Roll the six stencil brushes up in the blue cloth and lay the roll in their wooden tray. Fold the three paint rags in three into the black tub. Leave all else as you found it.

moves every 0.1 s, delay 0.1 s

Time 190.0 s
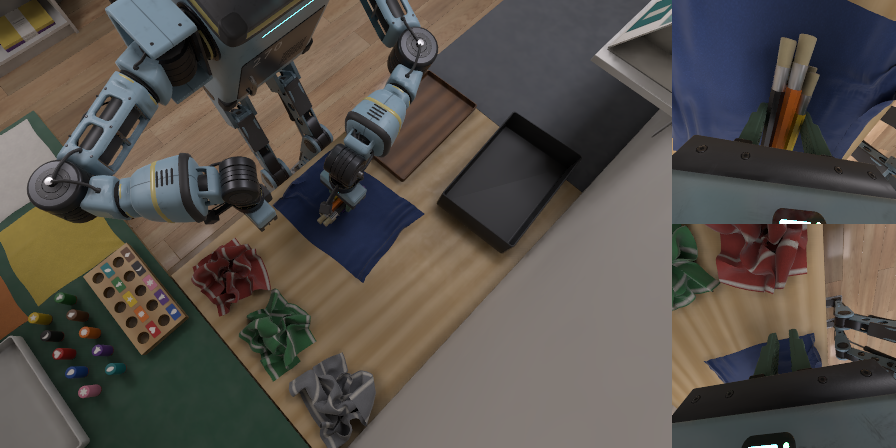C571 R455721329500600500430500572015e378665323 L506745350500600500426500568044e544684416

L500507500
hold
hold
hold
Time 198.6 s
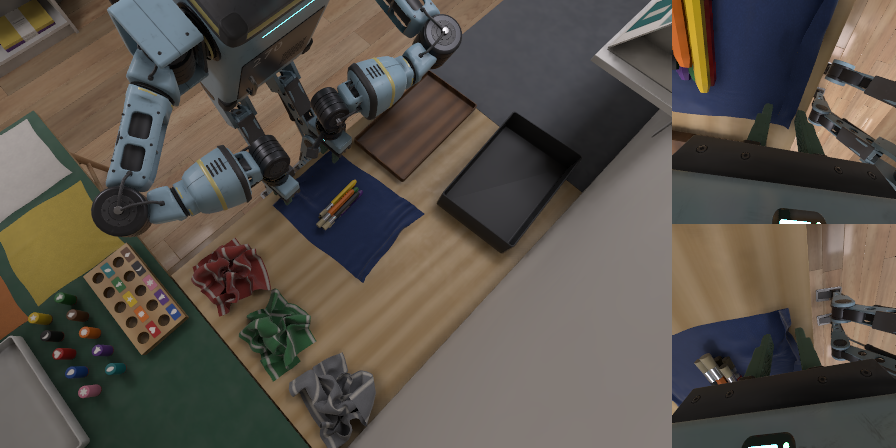C571 R464745354500600500428500569031e397680318 L498745385500600500427500568032e560687429

R500512500 L500511500
R500510500 L500509500
R500507500 L499507500
hold
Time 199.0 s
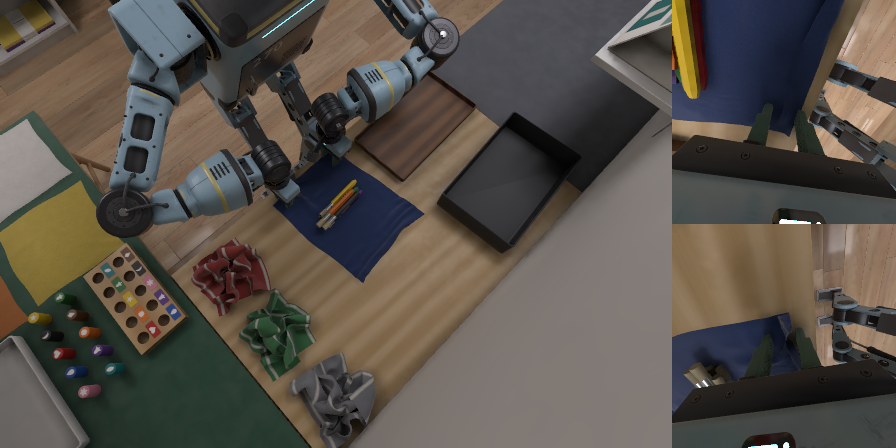C571 R464750354500600499428500569031e398682319 L498750385500600500427500568032e560689430

L500501500
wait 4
L500502500
hold
hold
R500502500501500500497 L501502500500500501497
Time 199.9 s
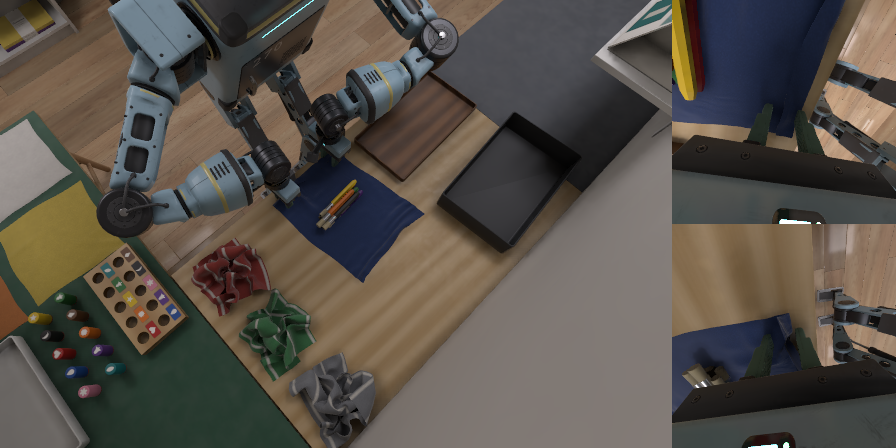C571 R464751354500600499428501569031e398682319 L498751385500600500427501568032e560690430

hold
R499502501500500501497 L500502500500500500497
L500502500501500500497
R499502501501500500497 L500502501501500500497
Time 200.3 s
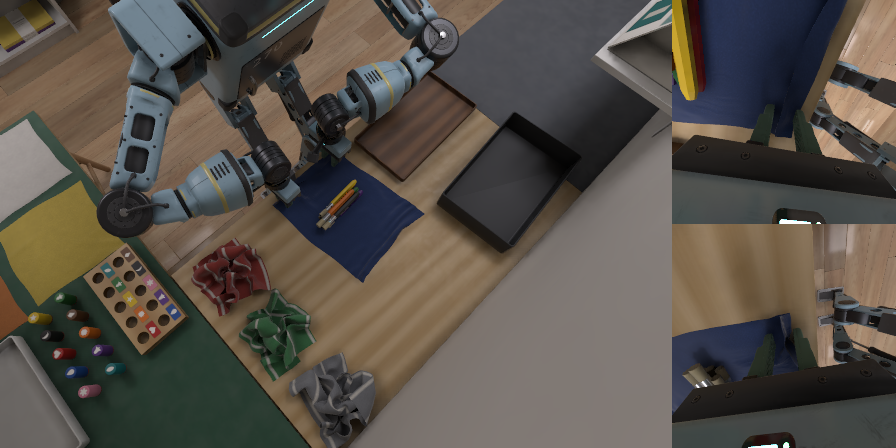C571 R464751354500600499428501569026e398682319 L498751385500600499427501568027e560690430

L500502500500500500497
R499502500500500501497 L500502500500500500497
L500502500500500501497
R499502500501500501497 L500502501500500501497
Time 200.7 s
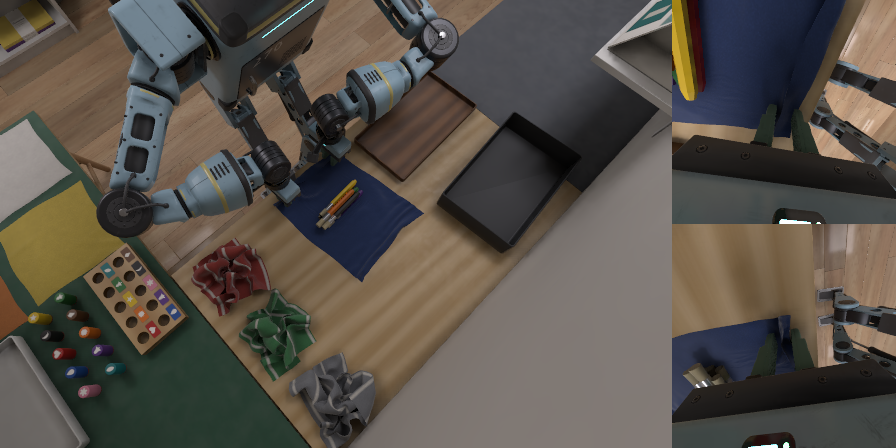C571 R464751354500600499428501569021e397682319 L498751385500600500427501569021e560690430

L500502501500500500497
R499502501500500500497 L500502500501500500497
L500502500501500500497
R499502500501500501497 L500502500500500500497
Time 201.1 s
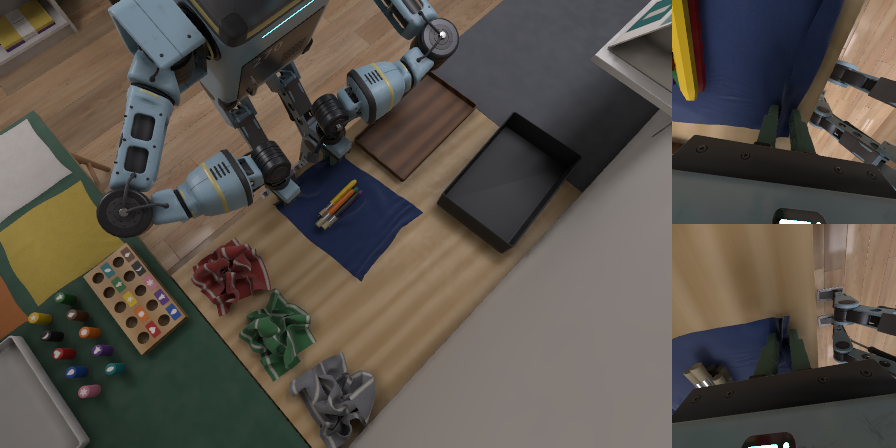C571 R464751354501600499428501569016e397682319 L498751385500600500427500569016e560690430

R499502500501500501500 L500502500500500500497
R499502500500500500497 L500502500500500500497
L500502500500500500497
R499502501500500501497 L500502500500500500497
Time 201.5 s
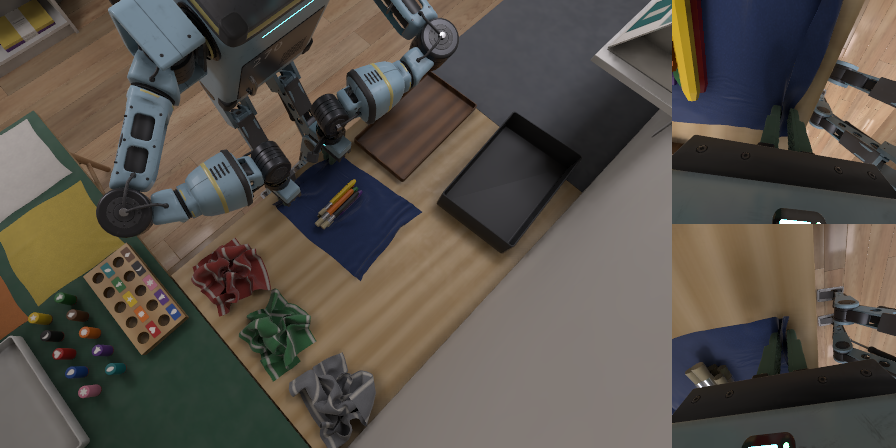C571 R464751354501600499428501569010e397682319 L498751385500600500427500569012e560690430

hold
R499503500501500500497 L500502500500500500497
hold
L500502501501500500497
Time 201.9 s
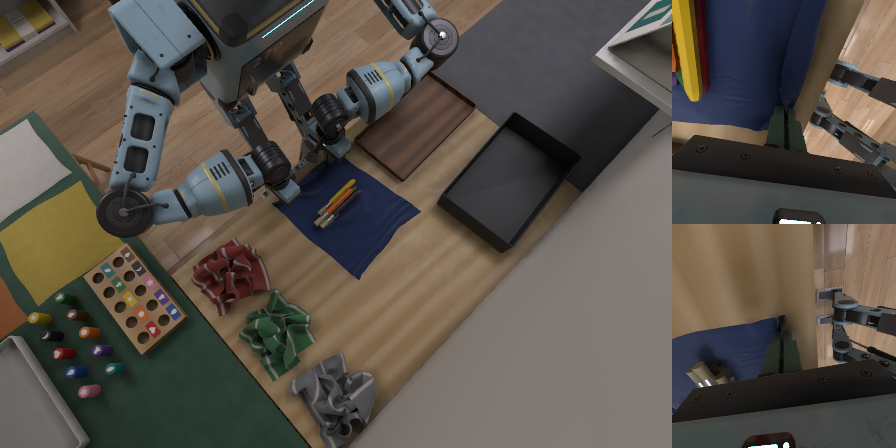C571 R464751354501600500427501569002e397682319 L498751385500600499427501569003e560690430

R499503500500500501500
hold
R499503500500500501506 L501502500500500500506
hold
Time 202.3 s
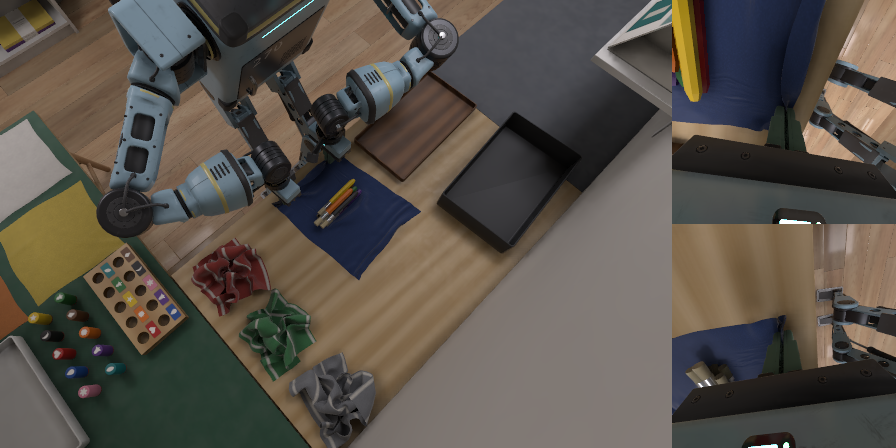C571 R464751354501600500427501569002e397682319 L498751385500600500427500569002e560690430

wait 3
R499497499500500500490 L501497500500500500490
R500491499 L501492499
R502484498e502490497 L502486498
R503480497 L503483497e503488497
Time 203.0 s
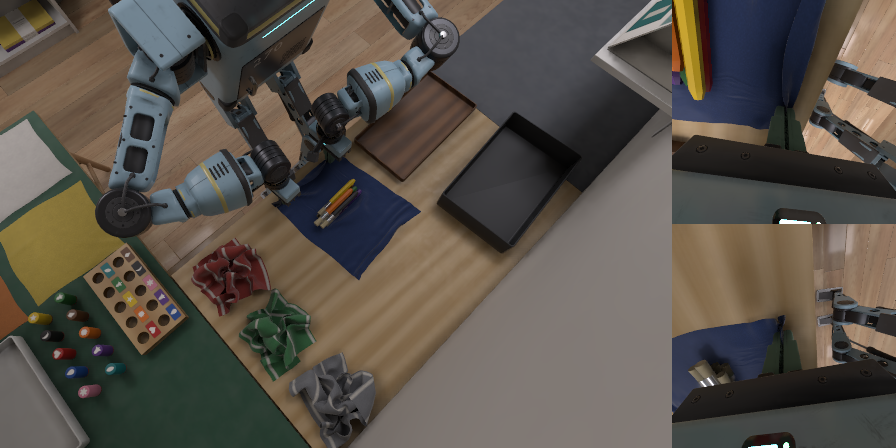C571 R464749354500600500427501569002e397681319 L498749385500600500427500569002e560689430

R504479496501501501500 L505481496
R505480495 L505482495501500501500
R506481494501500502500 L506483494502500502500
R508481493 L507484493
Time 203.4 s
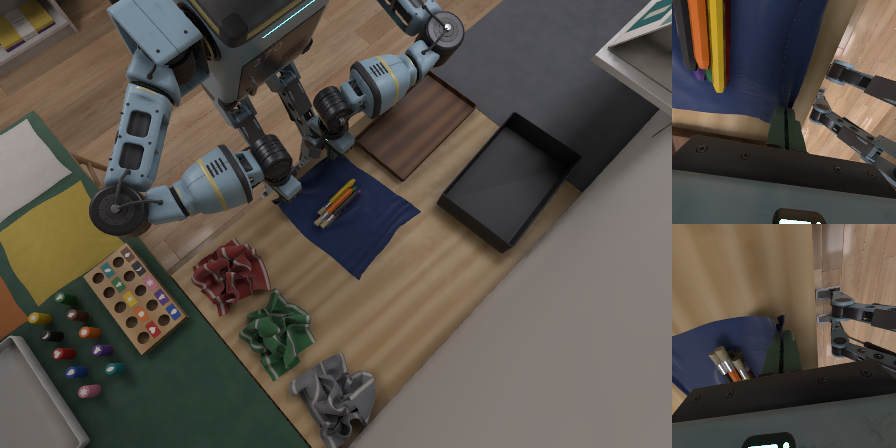C571 R466740352500600500428499569002e398677317 L500741383499600500427499569002e562684429

R509482491501500501500 L508485493501500501500
R510484490502500501500 L509486492501500501500
R511486490502500502500 L510487491501500501500
R512486489501500502500 L511488490502500502500
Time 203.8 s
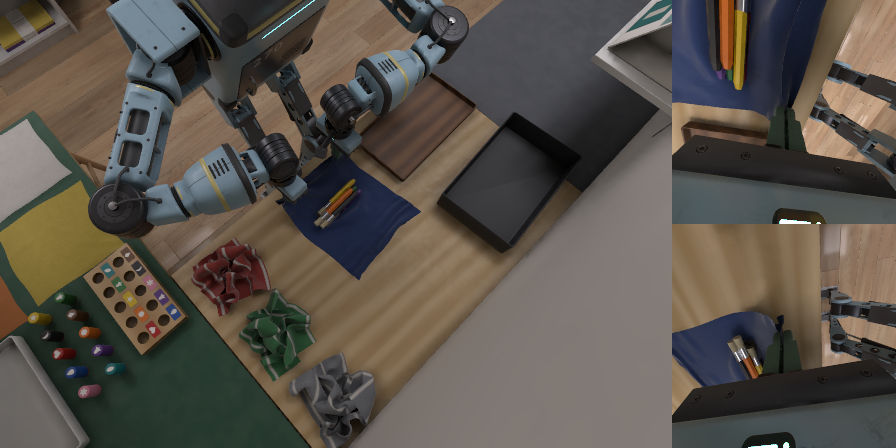C571 R470732349498600502428497569002e401673316 L503734380497600502427497569002e563681429

R513488488501500502500 L512489489502500502500
R513490487502500502500 L512491489502500502500
R514494487502500502500 L513495488
R515497486502500502500 L513497488502500502500
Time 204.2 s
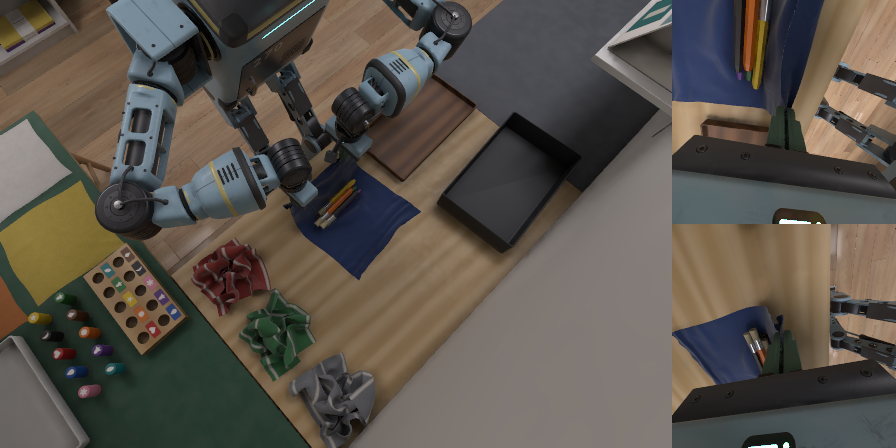C571 R475726343495600505428493569002e406671315 L508729375494600505428492569002e563678429

R515499486502500503500 L513499488502500502500
R515499486502500503500 L513500488502500502500
R515500486502500503500e515496499 L513500488503500503500
R515501486502500502500 L513501488503500503500
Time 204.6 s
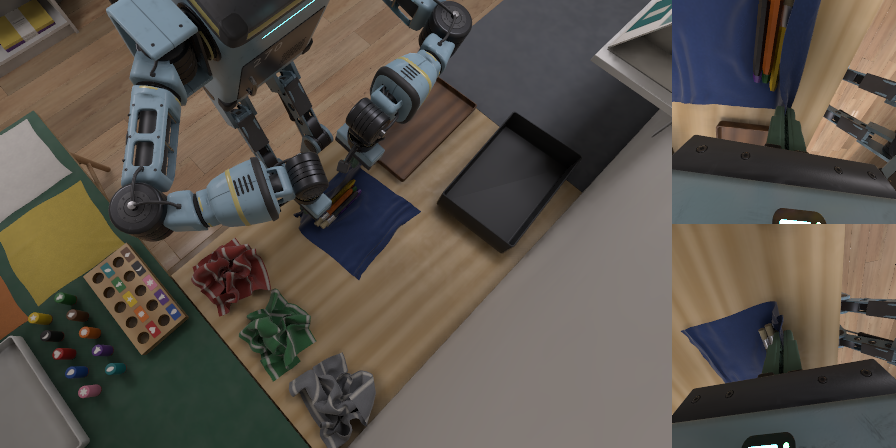C571 R482725337491599508428488568002e413672315 L514728370491599508428488568002e563678428

R514504486503500503500 L513503488502500503500
R514507487503500503500 L512506489503500503500
R513510488503500503500 L511509490503500503500
R511512489503500503500 L510511490503500503500
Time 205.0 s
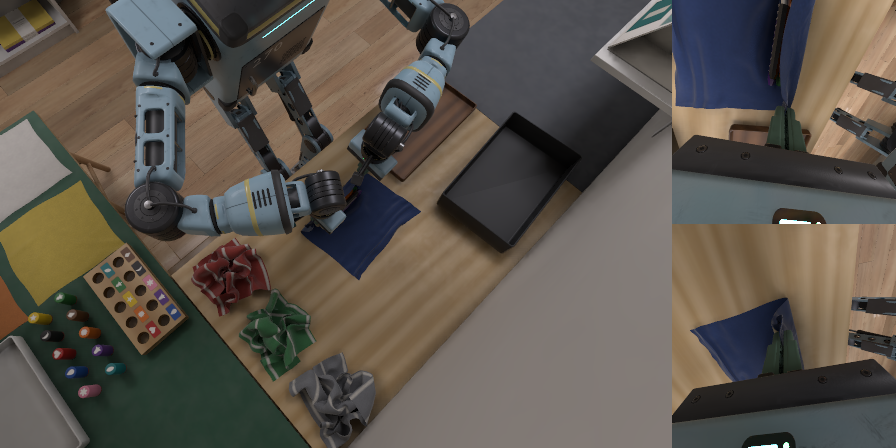C571 R489727331487598513429482568002e420671315 L519729365486598513429481567002e561678427

R510515491503500504500 L508512491503500503500
R509517492503500504500 L507514493503500503500
R507519493503500503500 L506515495503500503500
R506519495503500503500 L504516496503500503500e492504495
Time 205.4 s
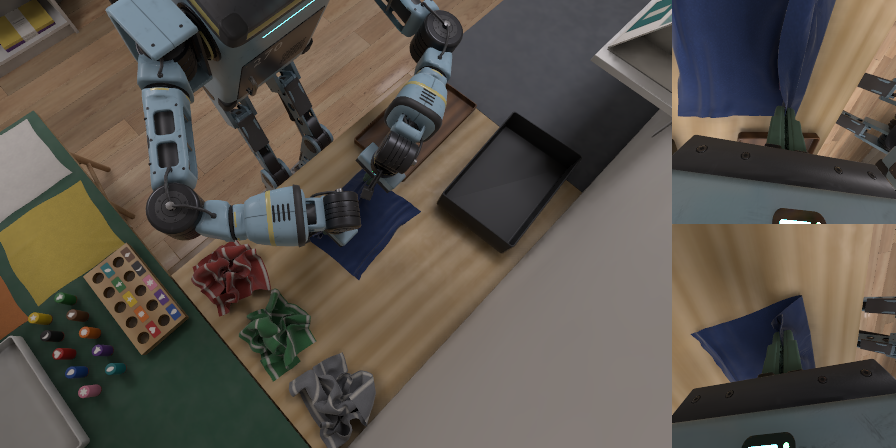C571 R493733326481597518430474567002e427675316 L523735361481597517430474566002e558681425

R503520497504500504500 L503516497504500504500
R501520498504500504500 L502515498504500504500
R500517501 L500512500
R499511502 L499506501
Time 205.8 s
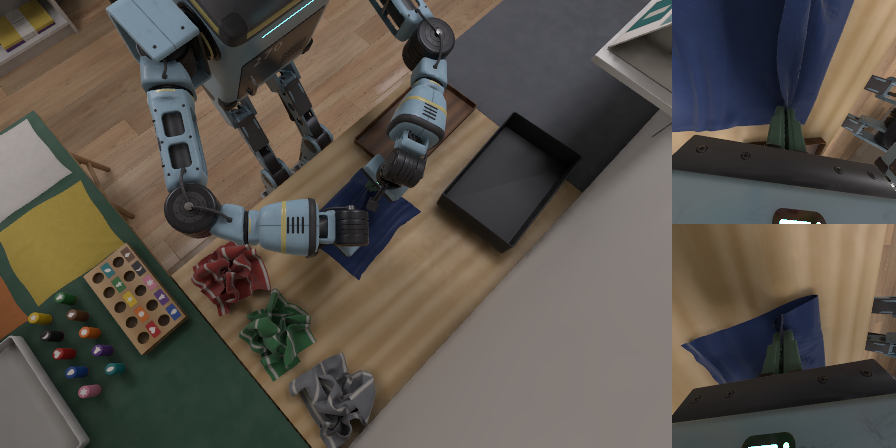C571 R495742325476594523432467565002e433679318 L525742360475594523432466565002e554684422

R498505501 L499502501
hold
R500500500
R500500500500500501500
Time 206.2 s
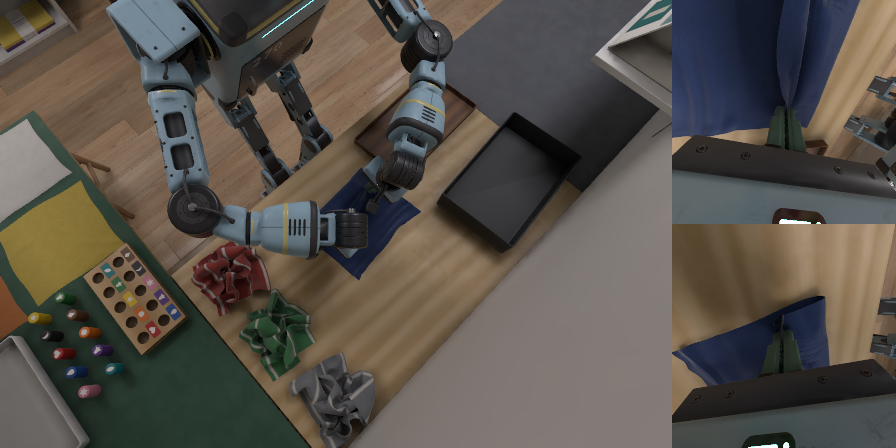C571 R495745325476594523432467565002e433680318 L525743360476594523432466565002e553684422

hold
hold
R500504501 L500504499
R499507501 L501507498
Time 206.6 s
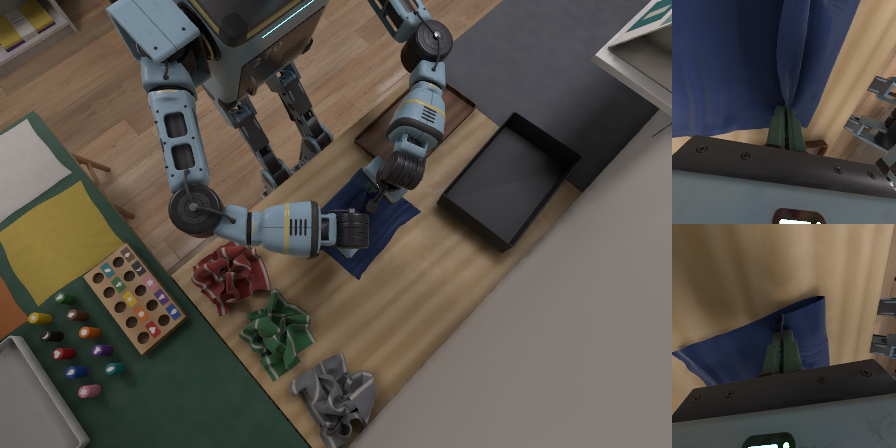C571 R495745325475594523432466565002e433680319 L525743360475594523432466565002e553684422

R499505501 L501505499
hold
hold
R500500500500500500512 L500500500500500501512
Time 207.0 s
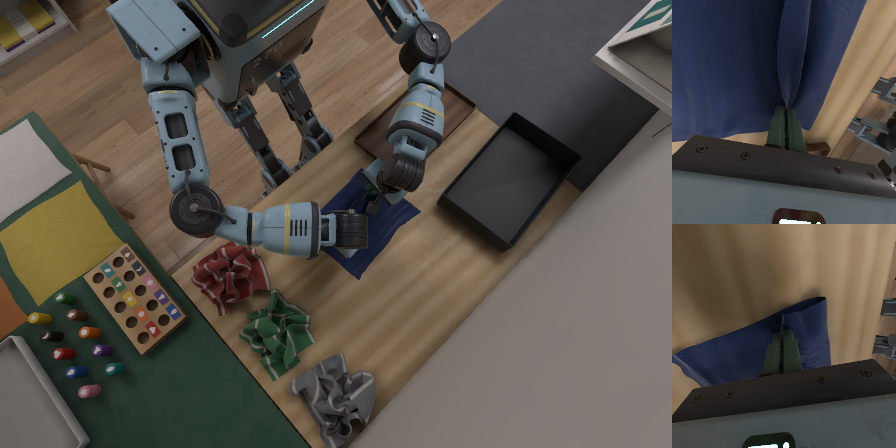C571 R494746325475594523432466565002e433681319 L525745359475594523432466565002e553685422

hold
hold
L500500500
hold
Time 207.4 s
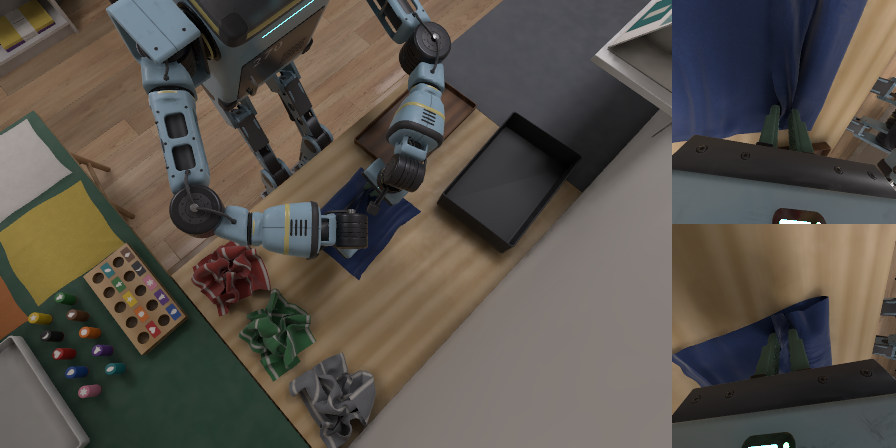C571 R494747325475594523432466565014e433681319 L525745359475594523432466565014e553685422

hold
R503497498 L503497497
R506493495 L506494494
R510489492499500499500 L509491492499500499500
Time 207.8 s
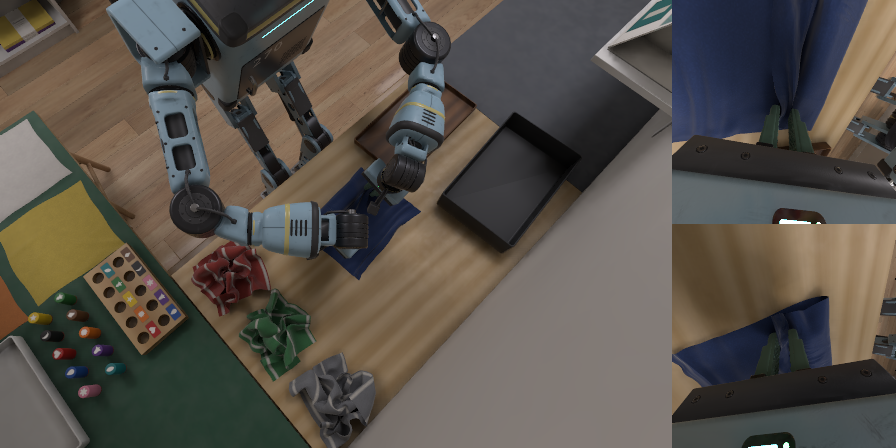C571 R495746325475594523432466565014e434681319 L526745359475594523432466565014e552685422

R511487490498500498500 L511489491498500497500
R513485490497500496500 L512487490497500496500
R513484491496500495500 L510487491496500496500
R510487494496500496500 L508489493496500496500
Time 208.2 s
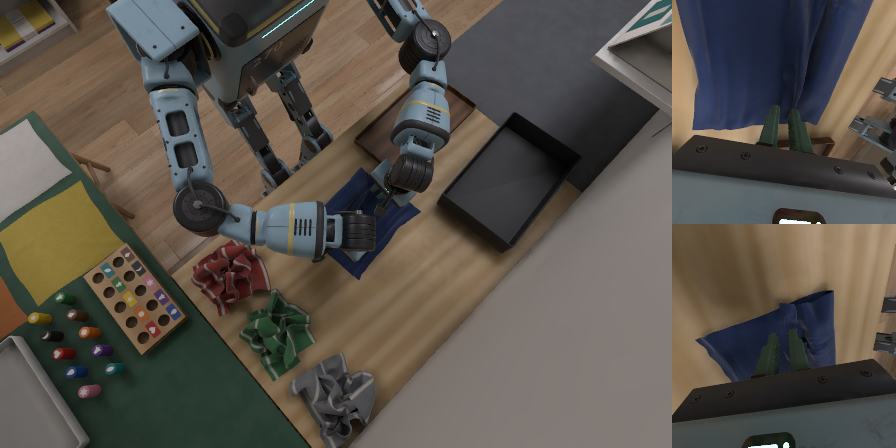C571 R500740321478595521431470566014e436678319 L530740355478595521431470566014e552681420

R506491496497500497500 L505492496497500497500
R503496498 L502497498
hold
hold
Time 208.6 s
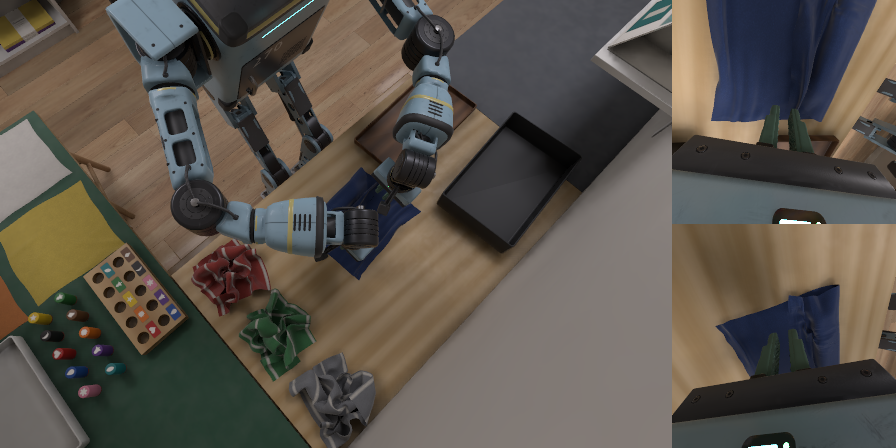C571 R503736319483597516430476567014e436676318 L532736353482597517430475567014e553679420

hold
R505502497498499498518 L505502497498500498518
R510505493497499496500 L511504493496500496500
R515507490495499495500 L517507488495500494500
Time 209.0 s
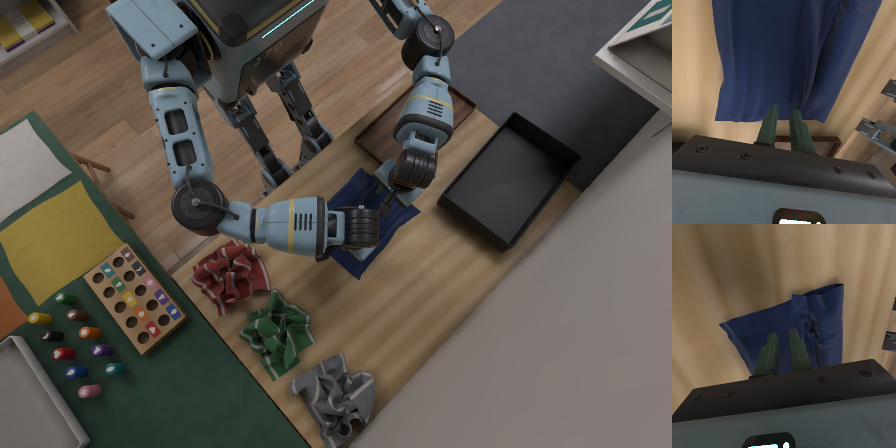C571 R504736318484598515429478567016e437676319 L533737352483597515429477567018e553679420

R519508487493499493500 L521509485494501493500
R521509486493498492500 L521509484492501492500
R520509487493498492500 L521509485492501492500e501497500
R516507490494499494500 L517507489494500494500
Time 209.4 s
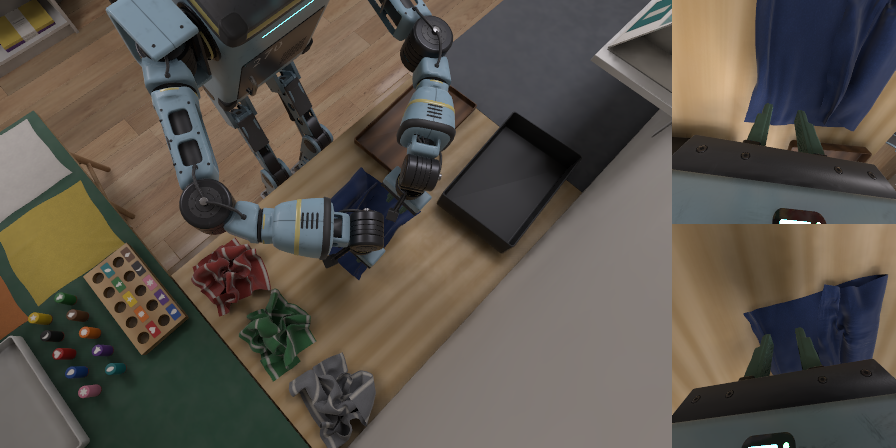C571 R512740312494600505426493567032e440677320 L543741346495600505428493569032e552679419

R511504493496500496500 L511504492496500496500
R506501496498500497500 L505502496
L501501499
hold
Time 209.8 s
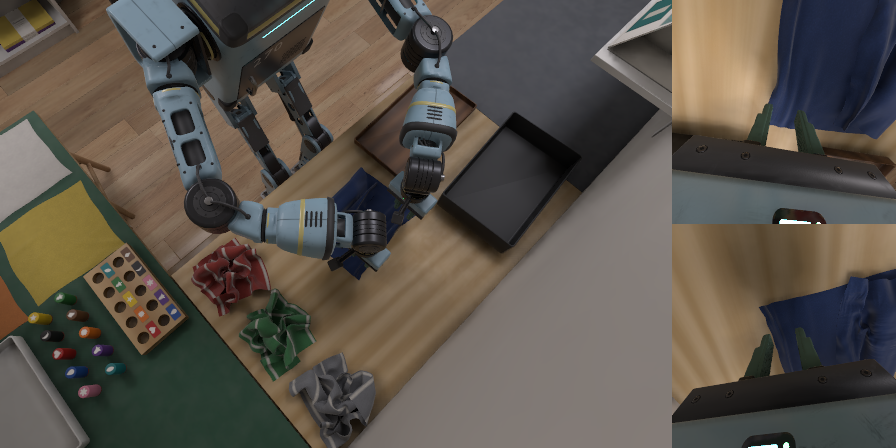C571 R517742310500600500425500567032e441678320 L547742343500600500428500570032e552678419

hold
R500503500 L500503501
R500506500 L500507501
R499510501 L500510502
R499512501 L499511502
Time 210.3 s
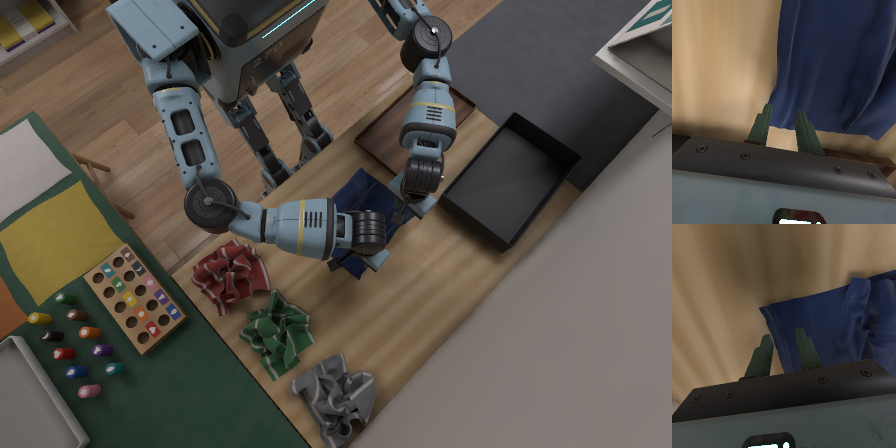C571 R516743310500600500425500567032e441679320 L547743343500600500428500570032e552679419

R499513500 L500512501
R500512500 L500512500
R500509500 L500510500
R500507500 L500506500
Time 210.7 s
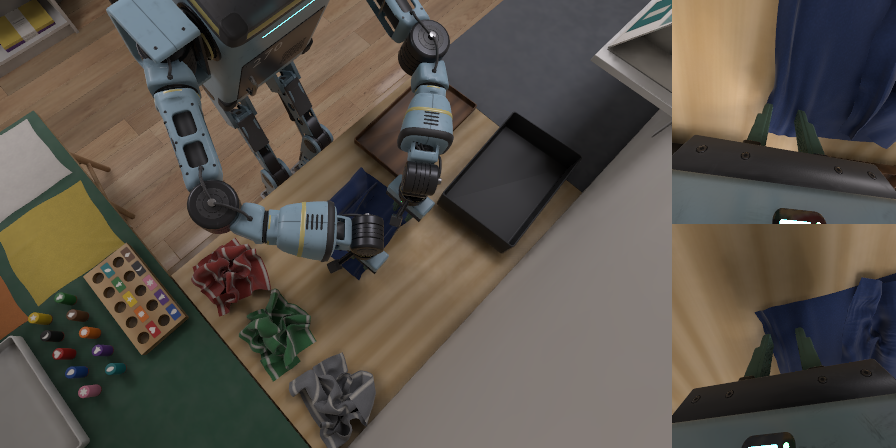C571 R516748310500600500425500567032e441681321 L547749344500600500428500570032e551682419

L500504501
hold
hold
R500502500500500500497 L500503500500500500497
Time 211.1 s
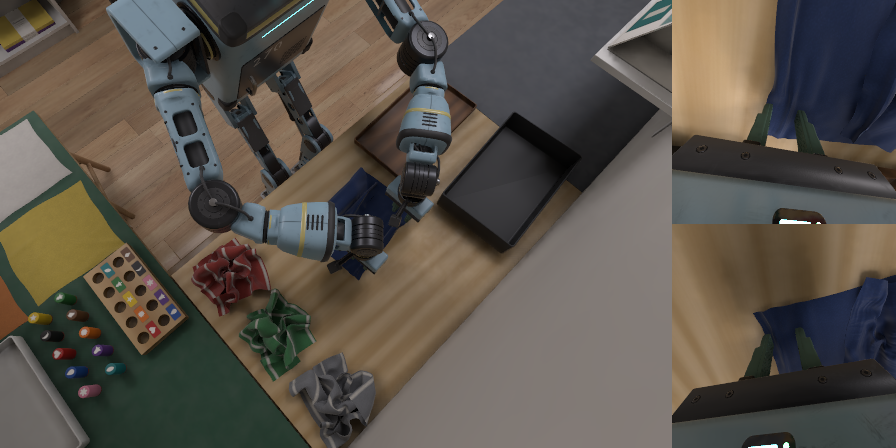C571 R516750310500600499425501567032e442682321 L547750343500600500428500570032e551682419

hold
R500502500500500501497 L500503501501500501497
hold
R500503500501500500497 L500503501501500501497
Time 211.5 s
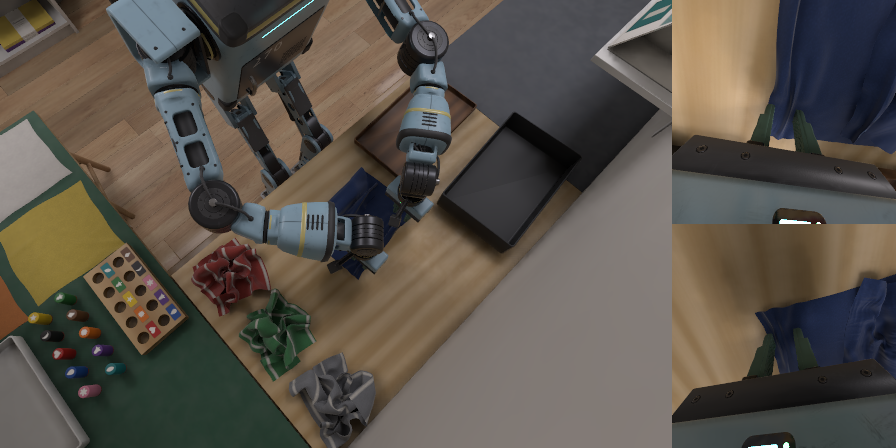C571 R516750310500600499425501567026e442682321 L547750343501600499429501570027e551682420

hold
R499502500500500500497 L499503501500500501497
hold
R499503500500500501497 L500503501501500500497
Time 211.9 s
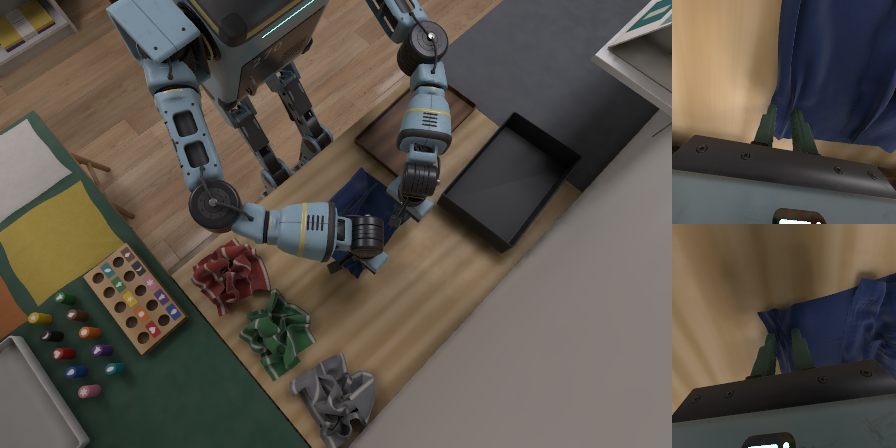C571 R517750310501600500425501566021e442682321 L547750343500600499429501570022e551683420

hold
R499502500500500500497 L500503501501500501497
hold
R500503500500500501497 L499503501500500500497
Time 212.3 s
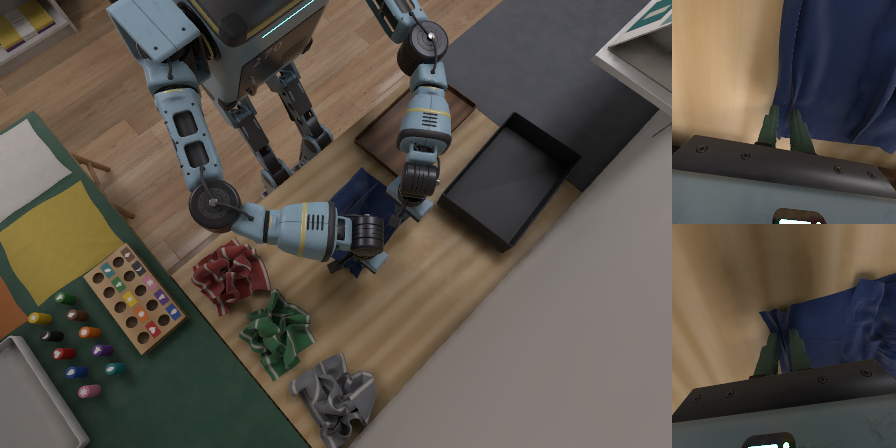C571 R516750310501600499425501566015e442682321 L547750343500600500429500570016e551683419

hold
R499502500501500500497 L500503501501500501497
hold
R499503500500500500497 L500503501501500500497
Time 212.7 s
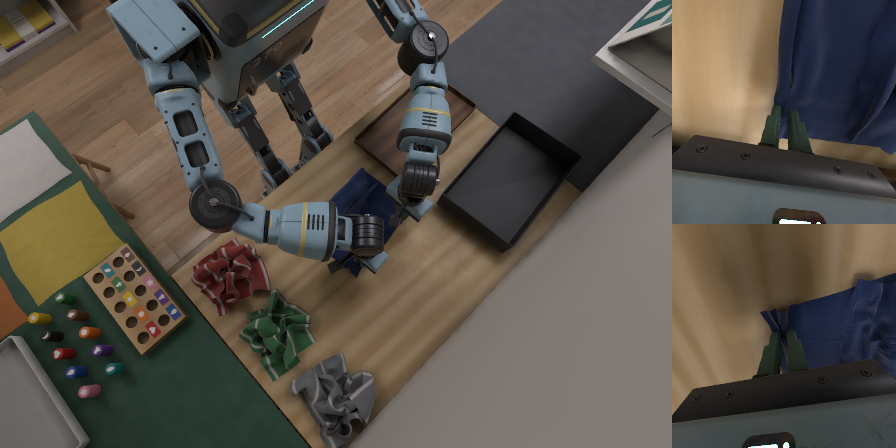C571 R516750310500600500425501566010e442682321 L547750343500600499429501570011e551683420

hold
R500502500500500501497 L500504500500500500497
hold
L500504501
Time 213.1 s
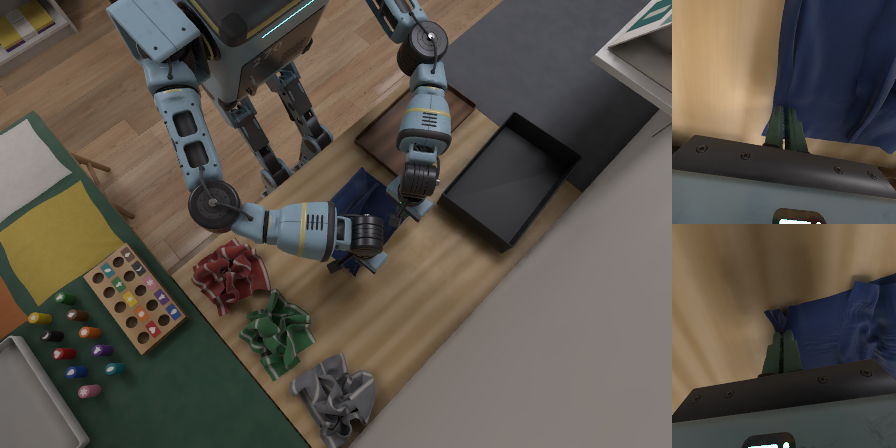C571 R516750310500600499425501566002e442682321 L547750343500600500429501570005e551682419

hold
hold
R500503500500500500506 L500504501500499501506
hold
hold
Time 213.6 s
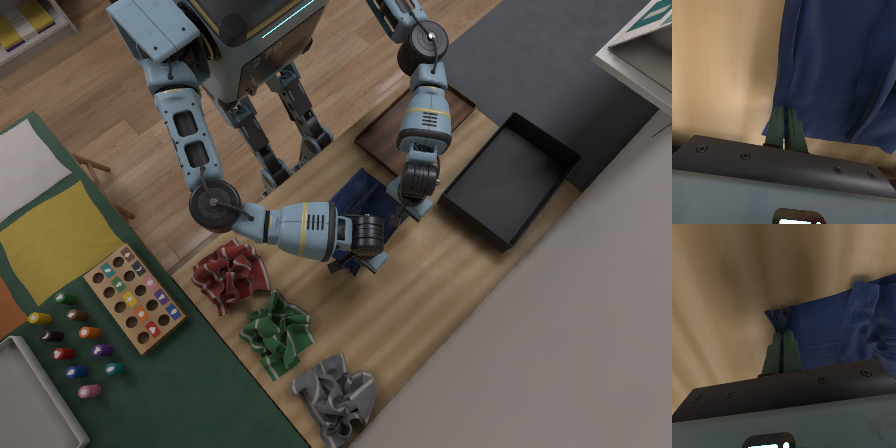C571 R516750310500600499425501566002e442682321 L547750343500600499428501570005e551683420

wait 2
R499496500500501500490 L500498501501500500490
R498489501500502500500 L499491501
R497480502500502500500 L498482501500499500500
R496475504500503500500 L497476503
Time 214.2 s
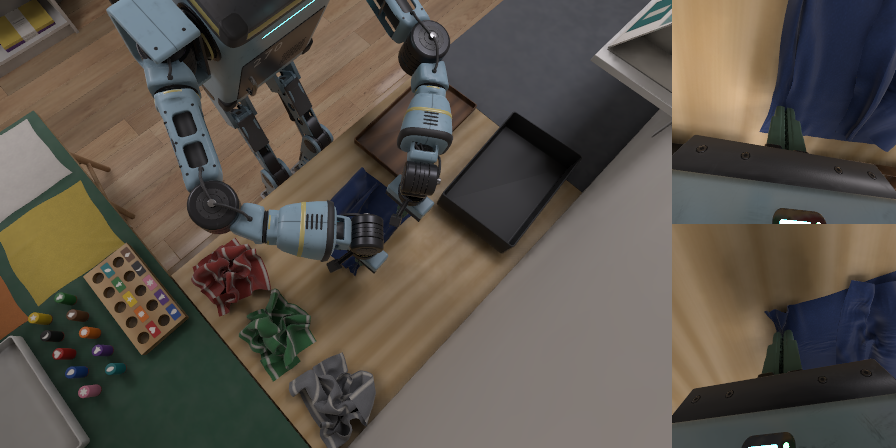C571 R516748310500600499426501567002e441681321 L547748344500600500428500570001e552682420

R494474506499502499500 L495474505499499499500e512485505
R492476506 L493475506e512485507
R491476507499500499500 L491477508499500499500e512487507
R490478509499500499500 L490478509499500499500
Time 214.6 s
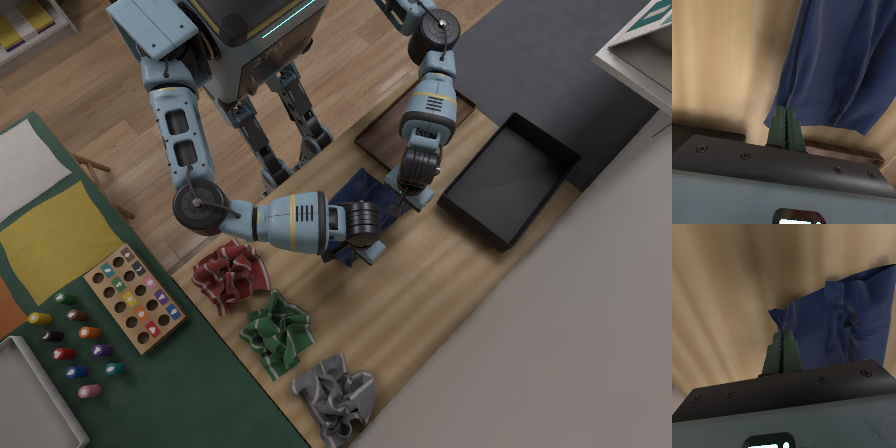C571 R513737313501600498428502569002e436676318 L545737346501600499427502568001e556676422

R489479510499500498500 L488480511499500498500
R487480511498500498500e483488495 L487481512498500498500
R485483512498500498500 L486483513498500499500
R485485514498500498500 L485485514499500499500
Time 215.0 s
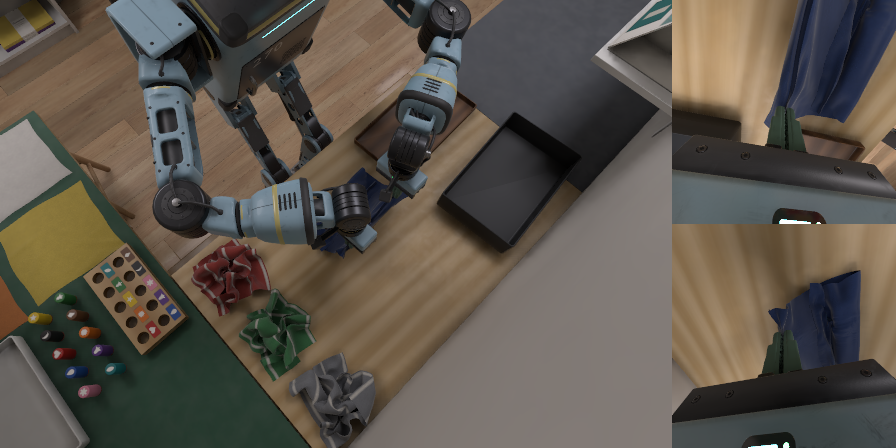C571 R508727317504600496428506569002e430671316 L539728350504600496427506568001e561672426

R483488515499500498500 L484489515499500498500
R482490515498500498500 L482491515498500497500
R482493516498500498500 L482493516497500497500
R482495517498500497500 L482495517498500498500
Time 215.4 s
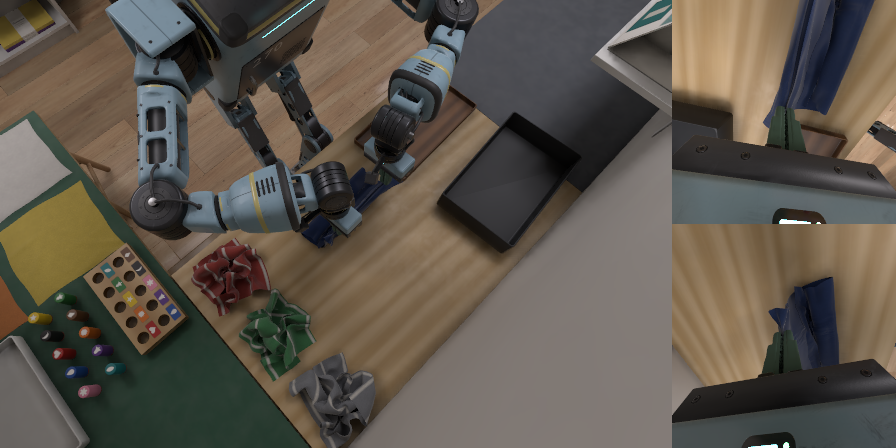C571 R502722323507600494428509569002e421669315 L533723356506600494427509568001e565669428

R481497517497500497500 L481497517498500498500
R481498516497500497500 L481498516497500497500e502497502
R481502516498500497500 L482502516497500497500e501497501
R482506516497500497500 L482505516498500497500
